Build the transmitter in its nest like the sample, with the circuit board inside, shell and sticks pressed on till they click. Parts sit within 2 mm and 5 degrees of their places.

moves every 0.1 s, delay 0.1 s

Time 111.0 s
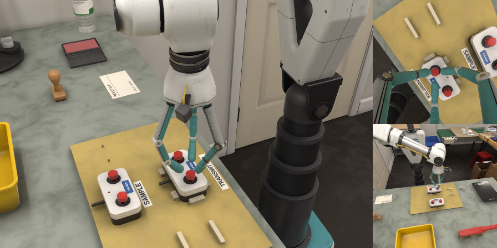C538 R501627385500600499419501559020t500486700i516509700m485508700e477522466

Rt500506500i495497500m505497500
Rt500506500i495497500m505497500
Rt500506500i495497500m505497500
Ri495497500m505497500
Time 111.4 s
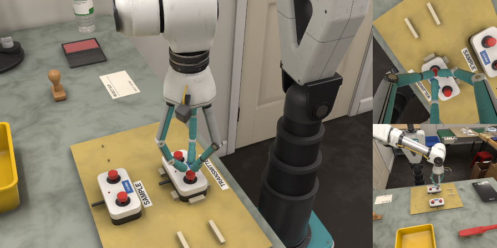C538 R501627385500600499419501559004t500494700i509505700m492505700e477522466

R502501500501500501500i495497500m505497500
R502503500t500502499i495497499m505497499
R502505500t500506497i494496497m507496497
R501505499i494497497
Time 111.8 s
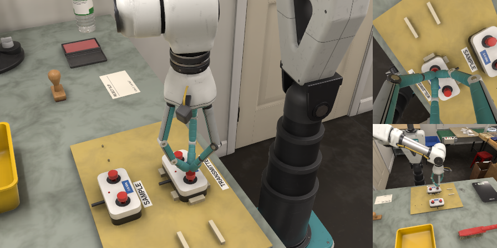C538 R501628386500600500419500559000t500495700i506503700m494503701e478522465

R501506499t500507498i494497497
R501506499t500506498
R501507499
R501508500
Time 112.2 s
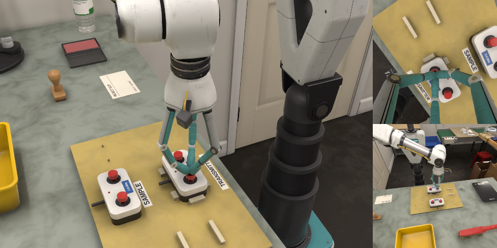C538 R501630385500600500419500559000t500496700i506504700m495504700e477523464

R501510500t500508497i491494496m509494496
R501513500t500515494i482489492m518488492
Rt500522490i474484486m527483486
hold
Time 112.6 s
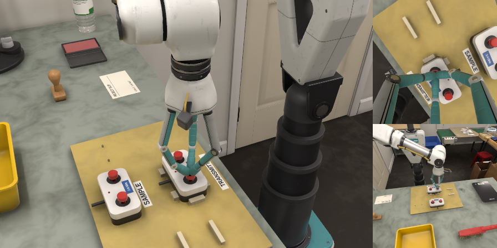C538 R501630385500600499419500559000t500497699i505504699m496504699e477523464

Ri475484487
hold
hold
R501501500t500516493i479486490m522486490
